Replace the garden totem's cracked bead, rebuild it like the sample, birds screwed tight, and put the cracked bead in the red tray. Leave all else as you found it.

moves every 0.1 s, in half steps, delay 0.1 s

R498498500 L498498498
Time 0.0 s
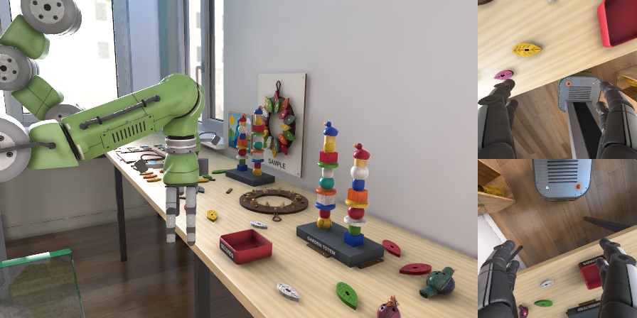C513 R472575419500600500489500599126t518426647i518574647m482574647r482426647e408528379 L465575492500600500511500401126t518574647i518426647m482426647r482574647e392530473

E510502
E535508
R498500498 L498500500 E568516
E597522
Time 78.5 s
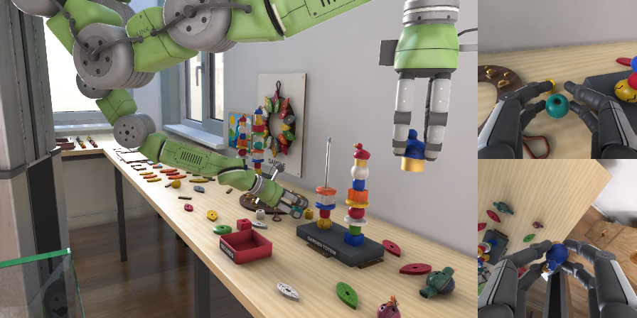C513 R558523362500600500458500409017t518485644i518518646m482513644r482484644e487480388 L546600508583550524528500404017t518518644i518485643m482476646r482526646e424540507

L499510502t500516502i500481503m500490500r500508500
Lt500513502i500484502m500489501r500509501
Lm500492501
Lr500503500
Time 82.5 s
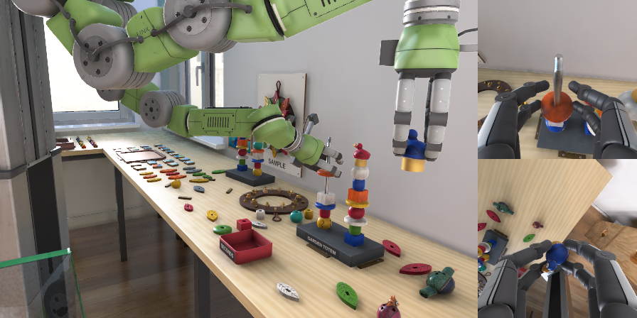C513 R558523362500600500458500409017t518485644i518518646m482513644r482483645e486480388 L561553480571550549557500418028t518524645i518480644m482467646r482532646e448520488

L499390502
L497392501
L492400487500502500500
L485420468500504500500
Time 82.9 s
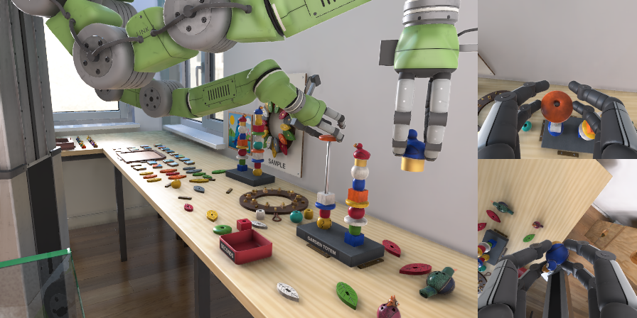C513 R558523362500600500458500409017t518485644i518518646m482513644r482483645e487480388 L560532480572550549556500417028t518524645i518480644m482467646r482532646e449515487

L478472444500506500500
L470526427500508500500
Rt500507497i499482492m499495498r499514494 L470560427500510500500
Re503502499 L473574436500512500500e483516486
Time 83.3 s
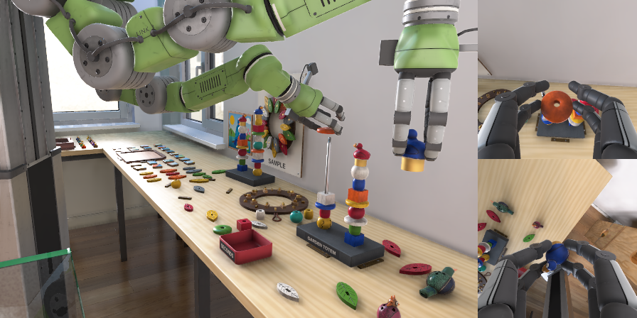C513 R558523362500600500458500409017t519485644i518518645m482513644r482483645e486480388 L555532464574550544551500414028t518524645i518480644m482467646r482532646e447514482

L477584445500512500500
L478590454498512499500
L480594462498512499500
L482596466500512500500
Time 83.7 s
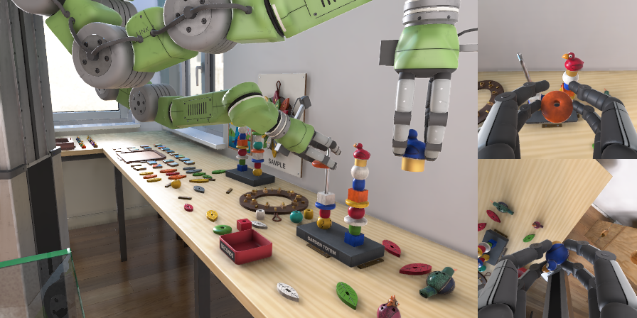C513 R558523362500600500458500409017t519485644i518518645m482513644r482483645e487480388 L551552453578550537543500410028t518524645i518480644m482467646r482532646e443519481

R496496502 L484598470500512500500
L486596471498514499500
L485600475500512500500
L487598479500512500500
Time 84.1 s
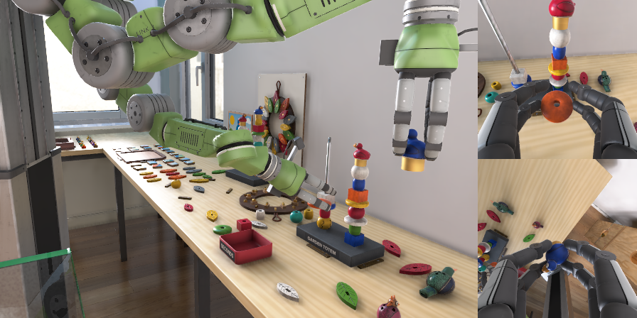C513 R558523362500600500458500409017t519485644i518518645m482513644r482483645e487480388 L548571447581550531536500407028t518524645i518480644m482467646r482532646e442524479

L490600483497512501500
L492600487497510501500
L494586494
L498568499500504500500i500499500
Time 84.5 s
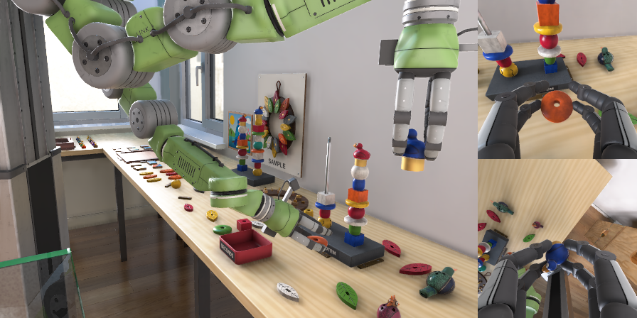C513 R558523362501600500458500409017t519485644i518518645m482513644r482483645e487480388 L547594443583550526529500404028t518524645i518480644m482467646r482532646e445527476

L499546502t500504501i500495501m500508499r500493499e522498481
L498526503t500511502i500486502m500499500r500502500
L498510503t500516501i500481502m500492500r500508500
Lt500513501i500484502m500491500r500509501
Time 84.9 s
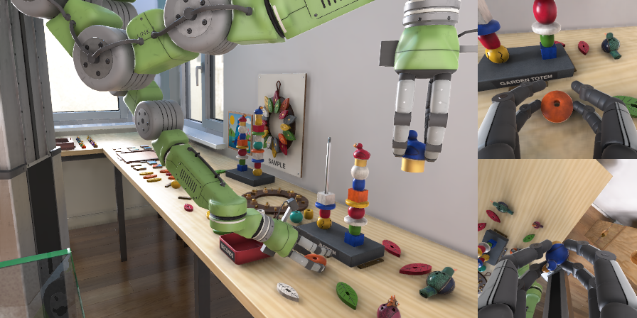C513 R558523362500600500458500409017t519485644i518518645m482513644r482483645e487481388 L547603443583550525528500404044t518531646i518472646m482466647r482534646e449527472

L496498502t500507500
Li500496500m500497500r500503500
hold
hold
hold
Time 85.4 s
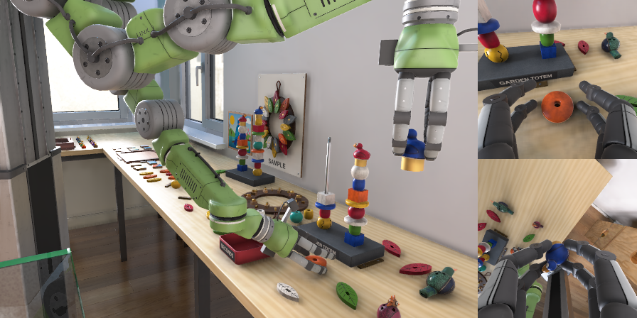C513 R558523362500600500458500409017t519485644i518518645m482513644r482483645e487480388 L547603442583550525528500404066t518541646i518459647m482459647r482541646e450527471

hold
L498494503
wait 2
L496498502
hold
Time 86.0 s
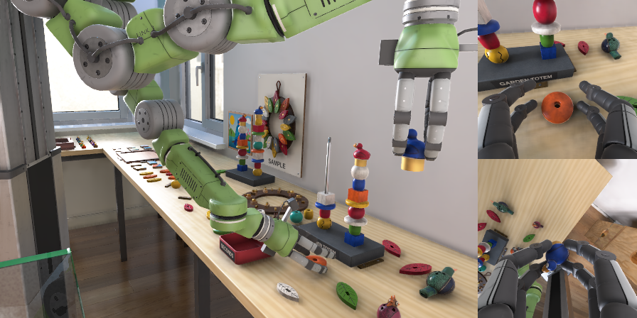C513 R558523362500600500458500409017t519485644i518518645m482513644r482483645e487480388 L547603443583550525528500404066t518541646i518459647m482459647r482541646e449527471

L496488502
L496470502
L498448511500498500500
L499428523500492500500
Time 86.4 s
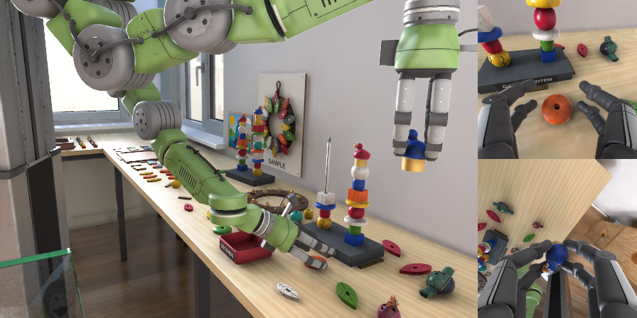C513 R558523362500600500458500409017t519485644i518518645m482513644r482483645e487480388 L547597443583550525529500404066t518541646i518459647m482459647r482541646e446528475

L501424542500484500500t500494500i500506500m500506500r500494500
L502432564500478500500t500493500
L503440577501476498500t500496500i500506500m500506500r500494500
L504444583501474498500t500499500i500502500m500502500r500498500
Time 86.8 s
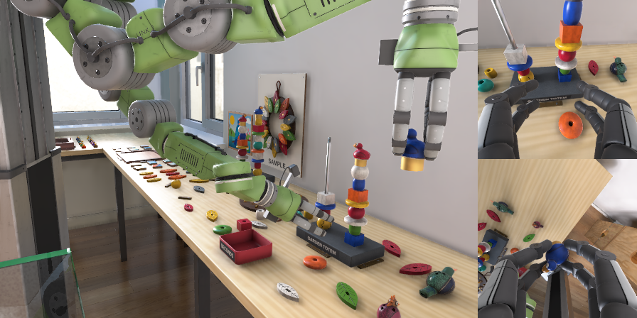C513 R558523362500600500458500409017t519485644i518518645m482513644r482483645e487480388 L547582456578550536542500409056t518535647i518464647m482464647r482536646e442527482

L512452586501474498500t500496500i500505500m500505500r500495500
L523462588500476500500i500505499m500505499r500495499
L537478578500484500500t500498500i500502500m500502500r500498500
L547496559t500498500i500502500m500503500r500498500
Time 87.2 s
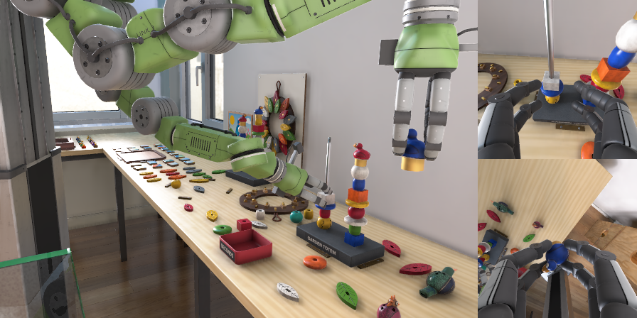C513 R558523362500600500458500409017t519485644i518518645m482513644r482483645e487480388 L553574474572551548556500417048t518532647i518468646m482468646r482532646e445526486

L544508542501498498500t500495499i500507499m500508499r500493499
L533506527t500495500i500505500m500504500r500496500
L517504514t500491500i500508500m500508500r500492500
Lt500489501i500510501m500511501r500490501
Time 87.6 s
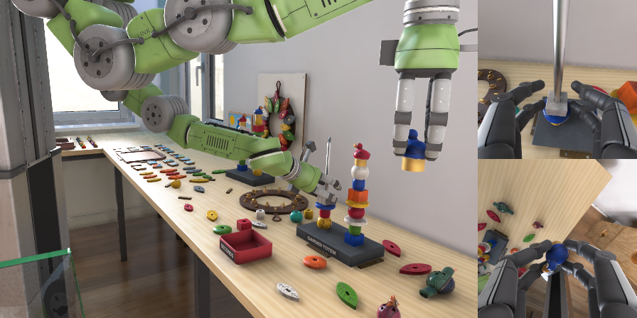C513 R558523362500600500458500409017t519485644i518518645m482513644r482483645e487480388 L561576480571550549557500418037t518526646i518474646m482474646r482527646e451525487

L498498503t500489500i500511500m500511500r500489500
Lt500500499i500501499m500501499r500499499
Lt500500498i500503498m500506497r500494497
Lt500497497i500506496m500511495r500489495
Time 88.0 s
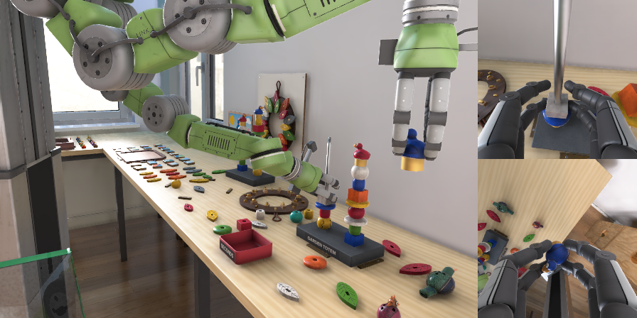C513 R557523362500600500458500409017t519485644i518518645m482513644r482483645e487480388 L561576481571550549556500417022t518519646i518481646m482477647r482524647e451525487

Li500508497m500512496r500488496
L497500501
Lt500499500i500502500
L497498501
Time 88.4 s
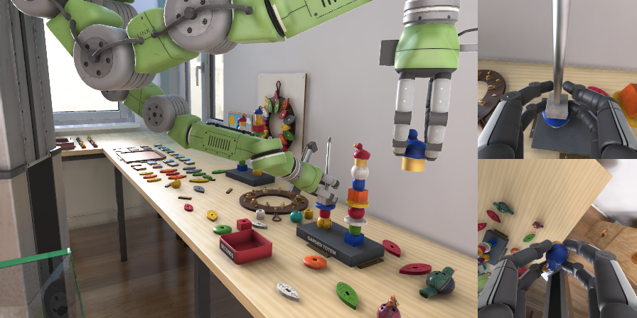C513 R558523362500600500458500409017t519485644i518518645m482513644r482483645e487480388 L561576480571550549556500417011t518515644i518488643m482478646r482523646e451525487

hold
hold
hold
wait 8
L497482501
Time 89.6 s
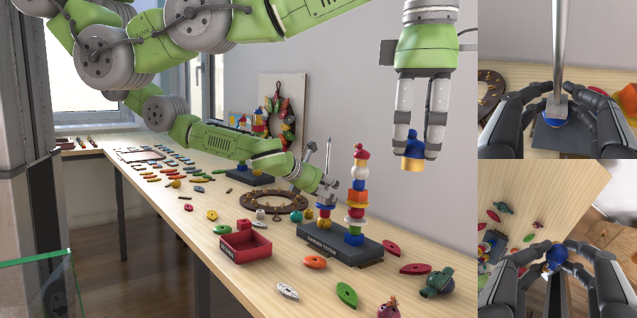C513 R558523362500600500458500409017t519485644i518518645m482513644r482483645e487480388 L561576480571550549556500417011t518515644i518488643m482478646r482523646e451525487

L497462501
L497436501
L499414502
L499398502
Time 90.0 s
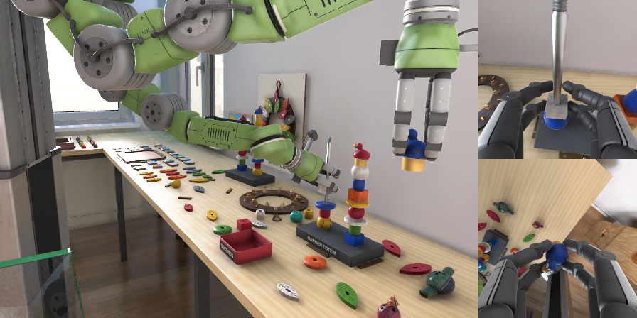C513 R558523362500600500458500409017t519485644i518518645m482513644r482483645e487480388 L561564480572550549556500417011t518515644i518488643m482478646r482522646e449522488

L496392502
L496390502
L499390502
L496390502
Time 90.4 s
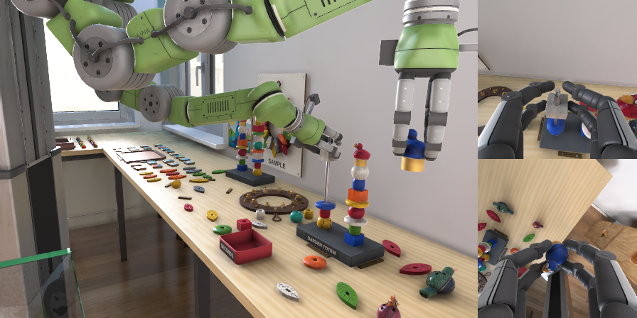C513 R558523362500600500458500409017t519485644i518518645m482513644r482483645e487480388 L561540480572550549556500417011t518515644i518488643m482478646r482522646e449516488

L489398505
L464440517500500500500
L438492528500502500500
L426536534500504500500e431530538
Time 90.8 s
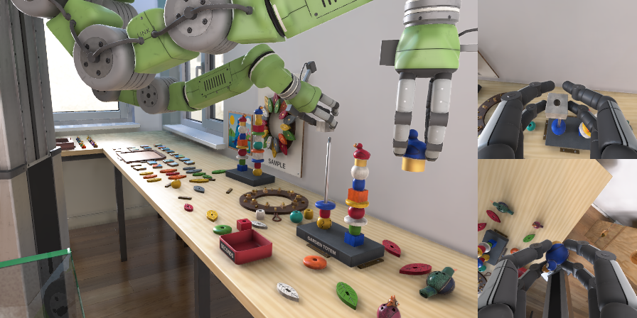C513 R558523362500600500458500409017t519485644i518518645m482513644r482483645e487480388 L554528483572550548555500417011t518515644i518488643m482478646r482522646e443515491

L429566534500504500500e426536542
L438582531501504498500e433538539
L448590527500504500500
L458596522500506500500
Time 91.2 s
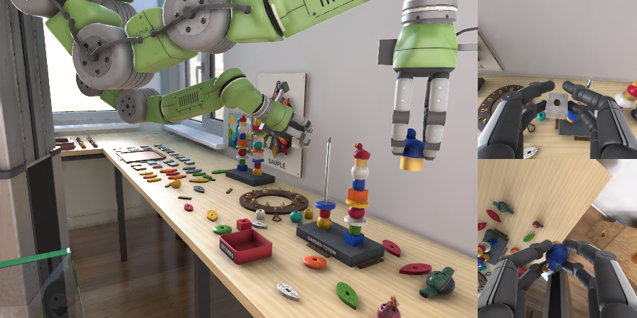C513 R557523363500600500458500409017t519485644i518518645m482513644r482483645e487480388 L541544489574550545552500414011t518515644i518488643m482478646r482522646e428522500

L466600518502506501500
L475602515500504500500
L482602512500506500500
L489602509500506500500
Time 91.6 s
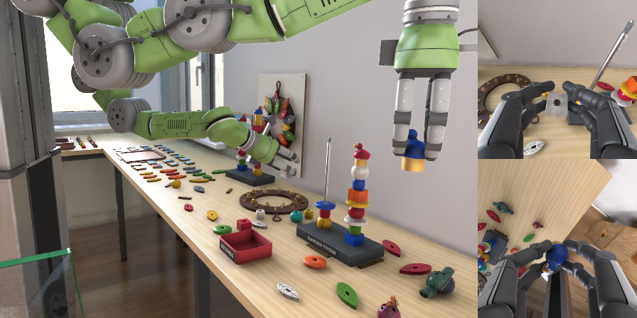C513 R558523362500600500458500409017t519485644i518518645m482513644r482483645e487480388 L535567492576550542548500412011t518515644i518488643m482478646r482522646e420529504

L493604507500506500500
L496604507
L497600505498504499500
L496586502498504499500
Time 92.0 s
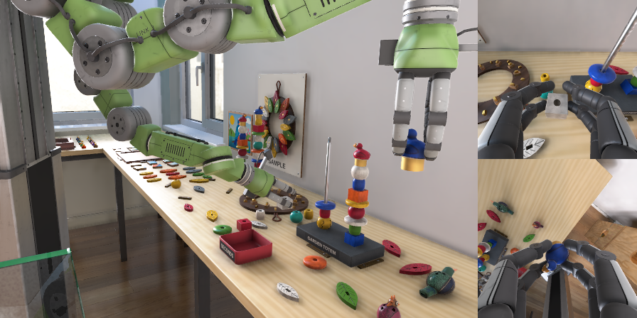C513 R558523362500600500458500409017t519485644i518518645m482513644r482483645e487480388 L535590493577550539545500411011t518515644i518488643m482478646r482522646e421535504

L496568502
L497546501500502500500t500504501i500496501m500507498r500494498
L497526501t500511502i500487503m500498500r500502500
L496512502t500515503i500482504m500492501r500508501
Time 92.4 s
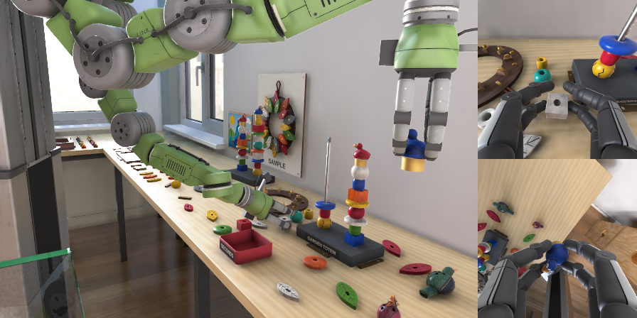C513 R558523362500600500458500409017t519485644i518518645m482513644r482483645e487480388 L535601493578550538544500410015t518517644i518486644m482478646r482523646e423538502

Lt500512502m500491501r500508501
Li500491501
Lm500497500
L499494502t500502500i500497500m500498500r500502500
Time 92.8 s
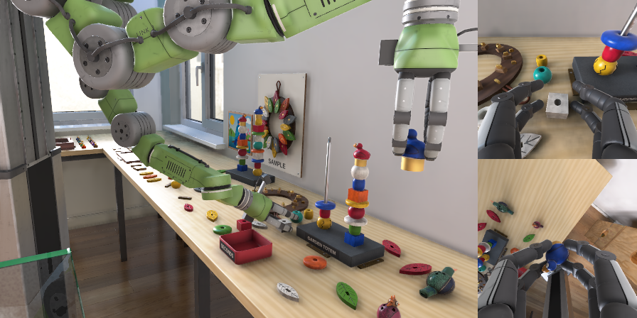C513 R558523362500600500458500409017t519485644i518518645m482513644r482483645e487480388 L535602493578550538544500410045t518531647i518470647m482469647r482531647e424538502

L499480502t500507500i500493500m500493500r500507500
L498460499t500510500i500490500m500490500r500510500
L507438486500496500500
L519426469500492500500
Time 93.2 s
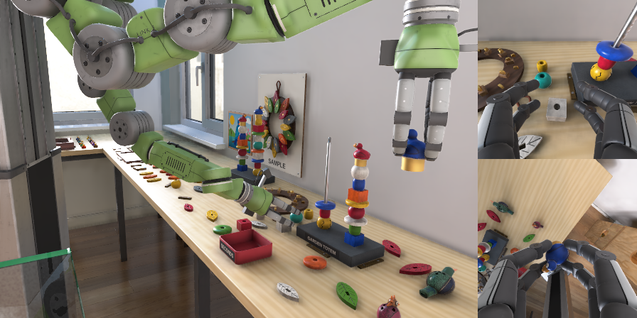C513 R558523362500600500458500409017t519485644i518518645m482513644r482483645e487480388 L535596493578550538544500410061t518539647i518462647m482462647r482538647e422537503

L533430448500488500500
L546446432500486500500
L560456432500486500500
L569466445499486502500
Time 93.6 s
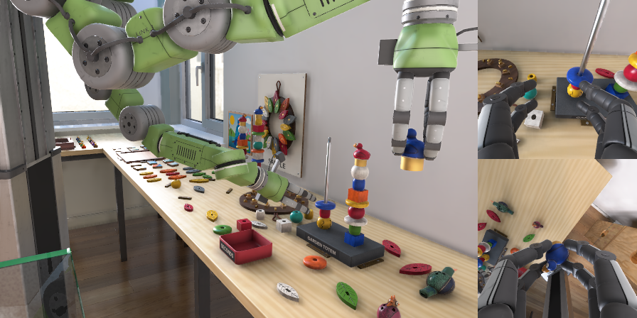C513 R557523362500600500458500409017t519485644i518518645m482513644r482483645e487480388 L543583481574550545552500415066t518541647i518459647m482459647r482541647e432532495

L569484484
L563500518t500497500i500503500m500503500r500497500
L545508530t500491500i500508500m500508500r500492500
L525506524t500488500i500512500m500512500r500488500
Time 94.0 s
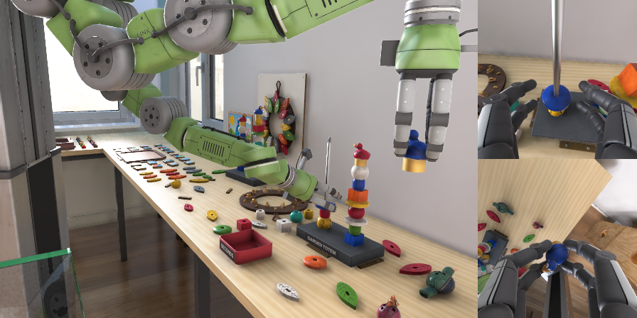C513 R558523362501600500458500409017t519485644i518518645m482513644r482483645e487480388 L559581479571550549557501418060t518538647i518462647m482462647r482538647e451525486

L509502511t500488500i500512500m500512500r500488500
L502500504t500498499i500503499m500504499r500497499
Lt500498499i500505498m500508498r500492498
Lt500496498i500509497m500513496r500487497
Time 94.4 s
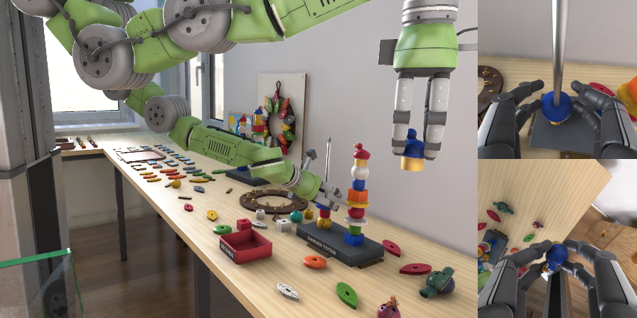C513 R557523362500600500458500409017t519485644i518518645m482513644r482483645e487480388 L561581480571550549556500417042t518529646i518471646m482467647r482533647e452525486

Lt500494498m500514496
L498498503m500514497
hold
hold
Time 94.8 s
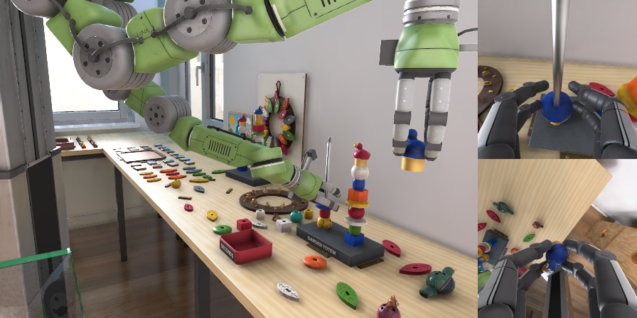C513 R558523362500600500458500409017t519485644i518518645m482513644r482483645e487480388 L561581480571551549556500417028t518524644i518480644m482467646r482532646e452525486

hold
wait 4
L497482501
L497462501
L498436503
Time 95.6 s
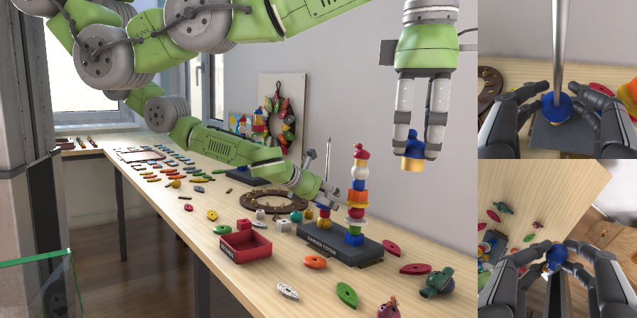C513 R558523362500600500458500409017t519485644i518518645m482513644r482483645e487480388 L561580480571550549556500417028t518523644i518480644m482467646r482532646e451525486

L498414503
L498398503
L499392502
L499392502
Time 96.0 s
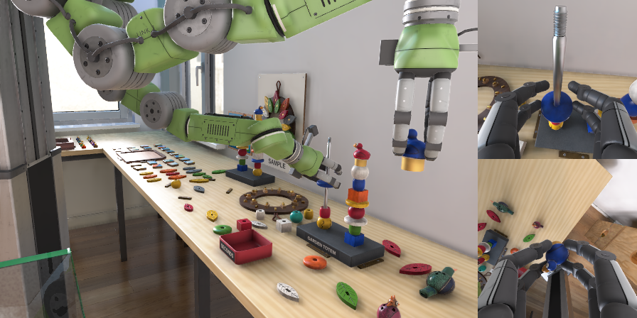C513 R558523362500600500458500409017t519485644i518518645m482513644r482483645e487480388 L561563480572551548556500417028t518523644i518480644m482467646r482532646e449522488

L499392502
L498392503
L494396506
L476422518501496498500
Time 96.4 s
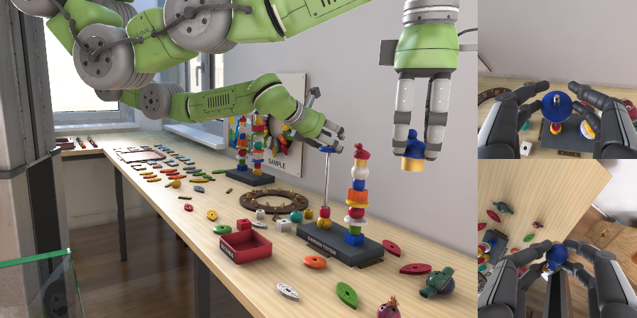C513 R558523362500600500458500409017t519485644i518518645m482513644r482483645e487480388 L561536480572551548556500417027t518523644i518480644m482467646r482532646e449514488

L455460535
L441510545500494500500
L433548549500494500500
L432568551500494500500
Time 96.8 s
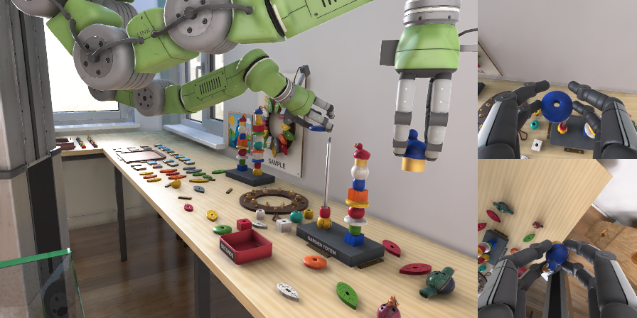C513 R558523362500600500458500409017t519485644i518518645m482513644r482483645e487480388 L553530486571550550558500418027t518523644i518480644m482467646r482532646e442516492

L434572552500492500500
L435572550500492500500
L433570549502492501500
L434568547502492501500
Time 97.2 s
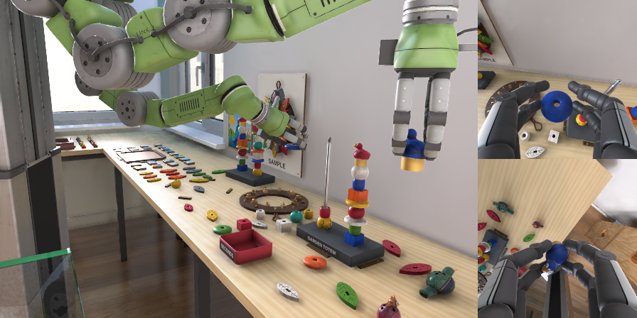C513 R558523362500600500458500409017t519485644i518518645m482513644r482483645e487480388 L537548498568551553562500421027t518523644i518480644m482467646r482532646e424525502

L433570549500492500500
L435570550500492500500
L436568548501492498500
L434568547501492498500
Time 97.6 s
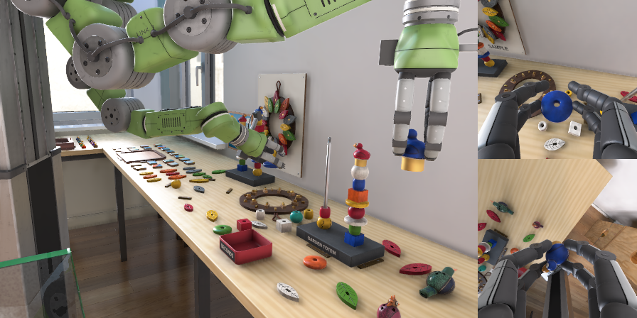C513 R557523362500600500458500409017t519485644i518518645m482513644r482483645e487480388 L522563509565550557566500425027t518523644i518480644m482467646r482532646e411529509

L434570547500494500500
L437572547500494500500
L441576545500494500500
Re503502499 L451584537500494500500e477502509
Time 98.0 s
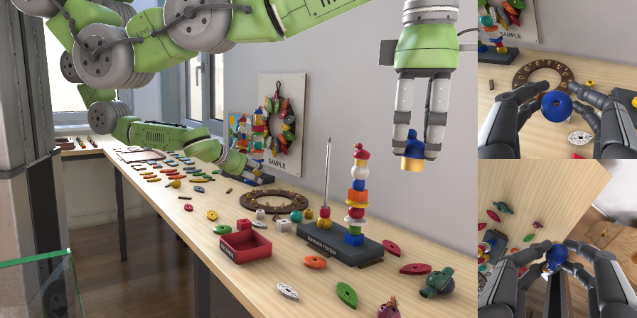C513 R557523362500600500458500409017t519485644i518518645m482513644r482483645e487480388 L509579519562550560570500428027t518523644i518480644m482467646r482532646e400532514

L462588527
L477582516500496500500
L488568507
L496546502t500504501i500495501m500508498r500492498
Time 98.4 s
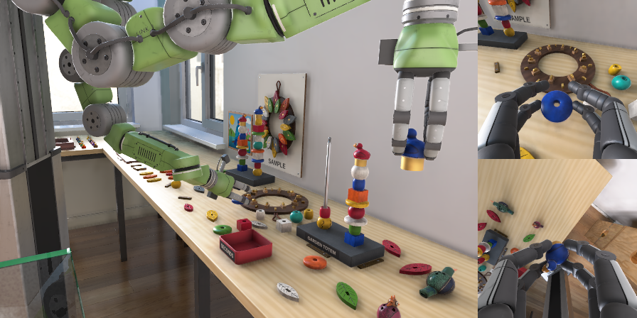C513 R557523363500600500458500409017t519485644i518518645m482513644r482483645e487481388 L502597524560550563572500431027t518523644i518480644m482467646r482532646e401534514

L497528501t500512502i500486502m500499500r500502500
L497512501t500516502i500480502m500492500r500508500
Lt500513501m500492500r500509500
Lm500493500
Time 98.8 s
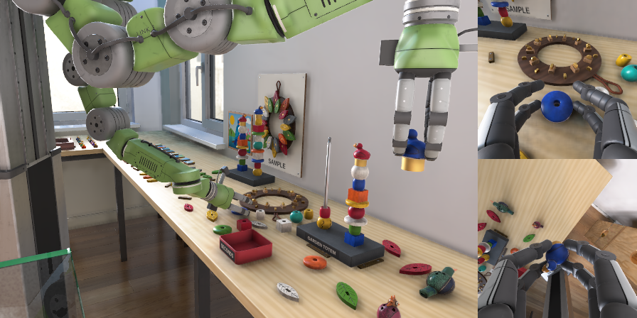C513 R558523362500600500458500409017t519485644i518518645m482513644r482483645e487481388 L502603524560550562572500431050t518534646i518469646m482465646r482535646e402535513

Lr500503500
L499496502m500499500
L499482502
L501464498
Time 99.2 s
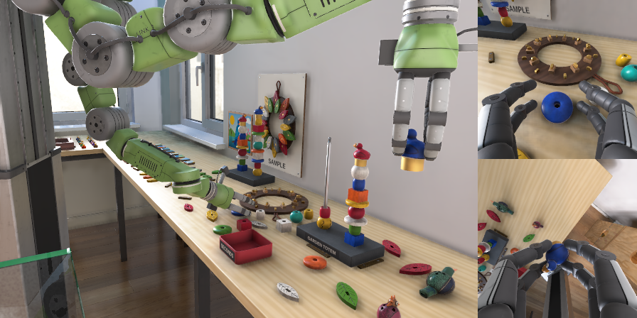C513 R558523362500600500458500409017t519485644i518518645m482513644r482483645e487481388 L502602524560550562572500431065t518541646i518460646m482459646r482541646e401535514

L512446486500502500500
L525438471500504500500t500497500i500503500m500503500r500497500
L542452451500504500500t500492500i500509500m500509500r500491500
L558472435500506500500t500495500i500503500m500504500r500496500
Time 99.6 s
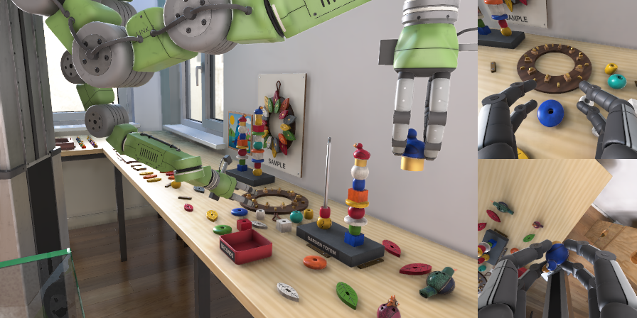C513 R557523363500600500458500409017t519485644i518518645m482513644r482483645e487481388 L506591519561550561570500429062t518539646i518461646m482460646r482540646e404533513

L565482428500508500500t500496500i500507500m500507500r500493500
L567488427500510500500i500501500m500502500r500498500
L564488427500510500500t500495500i500504500m500505500r500495500
L561486428497510501500i500504500m500505500r500495500
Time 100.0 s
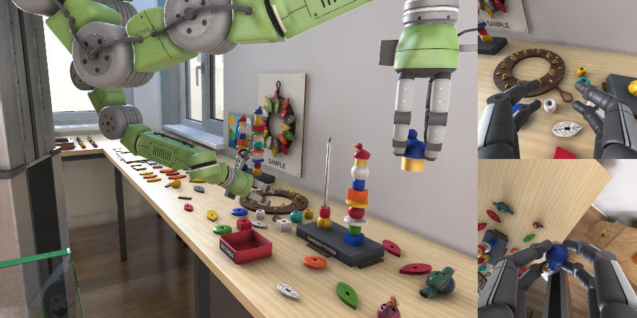C513 R558523362500600500458500409017t519485644i518518645m482513644r482483645e487481388 L521587503565550558566501425051t518534646i518467646m482466646r482533646e419534504

L563486429497510501500t500499500i500502500m500502500r500498500
L563488429500510500500t500496499i500508499m500507499r500493499
L564488427500510500500t500499500i500501500m500501500r500499500
L566488431497508501500t500496499i500505499m500506499r500494499
